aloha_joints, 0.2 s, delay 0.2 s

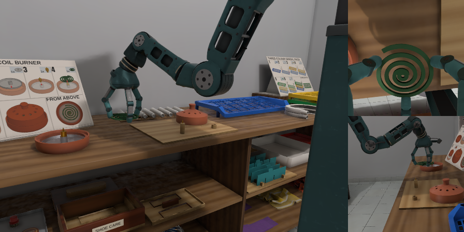R joints -4 16 102 20 -83 152, 509 69 91, -1 0 -100, -81 -59 1, 88, tips 0 -52 152, 45 26 152, -46 27 152. Torso joints 636. Camera -159 572 274, 65 -73 -22, -74 -67 3
[-0.077, 0.275, 1.782, 0.343, -1.452, 2.656, 0.60, 0.000, -0.052, 0.152, 0.045, 0.026, 0.152, -0.046, 0.027, 0.152, 0.636]

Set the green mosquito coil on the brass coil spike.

[-0.273, 0.460, 1.483, 0.274, -1.297, 2.746, 0.50, 0.000, -0.048, 0.152, 0.040, 0.024, 0.152, -0.039, 0.023, 0.152, 0.636]
